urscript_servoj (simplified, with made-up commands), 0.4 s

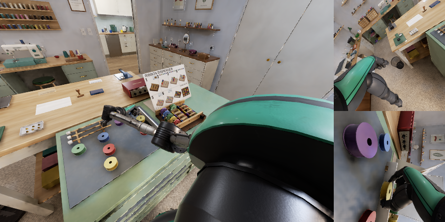R joints 47 12 -30 53 -27 -97 35, 582 -357 51, -46 -56 -69, 78 -63 -1, 33, tips 15 13 124, 15 78 126, 6 45 62, -10 42 56, -22 41 51. L joints -14 86 62 107 90 -98 14, 397 451 455, 0 0 -100, -100 0 0, 96, tips 15 12 123, 21 -106 124, 4 -106 125, -13 -107 122, -28 -104 102. Torso joints 343. Base. Head -48 37. Camera 102 -64 562, 50 -59 -63, -74 -67 4
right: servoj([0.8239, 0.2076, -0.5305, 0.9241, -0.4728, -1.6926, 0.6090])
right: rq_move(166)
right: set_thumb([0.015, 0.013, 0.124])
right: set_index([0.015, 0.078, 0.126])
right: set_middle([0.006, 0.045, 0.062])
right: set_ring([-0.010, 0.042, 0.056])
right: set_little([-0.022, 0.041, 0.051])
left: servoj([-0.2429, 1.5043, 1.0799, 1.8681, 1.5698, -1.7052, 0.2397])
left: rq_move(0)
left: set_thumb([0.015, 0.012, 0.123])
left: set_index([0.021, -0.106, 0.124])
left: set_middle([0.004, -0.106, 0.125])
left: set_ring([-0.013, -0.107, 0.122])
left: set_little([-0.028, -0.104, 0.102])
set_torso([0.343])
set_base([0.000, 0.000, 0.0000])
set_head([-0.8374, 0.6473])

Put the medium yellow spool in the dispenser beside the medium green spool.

right: servoj([0.6424, 0.4126, -0.3658, 1.4234, -0.4043, -1.8480, 0.7145])
right: rq_move(207)
right: set_thumb([0.015, 0.025, 0.123])
right: set_index([0.016, 0.066, 0.124])
right: set_ring([-0.011, 0.042, 0.056])
right: set_little([-0.021, 0.041, 0.051])
left: servoj([-0.2435, 1.5010, 1.0798, 1.8718, 1.5680, -1.7055, 0.2400])
set_torso([0.344])
set_base([0.000, 0.000, 0.0003])
